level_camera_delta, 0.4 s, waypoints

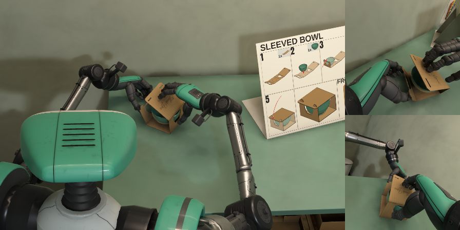R 3 1099 1207, -48 83 28, -58 -54 61, 83, tips 15 -2 125, 21 96 126, 4 96 126, -13 97 122, -28 96 107. L -77 1140 1273, 54 78 -32, -45 -6 -89, 59, tips 15 -10 124, 21 -84 125, 4 -84 125, -12 -85 122, -28 -87 109. Base. Camera 1176, 0 68 73, 100 -1 0

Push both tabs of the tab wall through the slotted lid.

R499501501500500501500t500500500i500500500m500500499r500499500l500502500 L500500500500500500499t500500500i500501500m500499500r500500500l500500500 B500500500
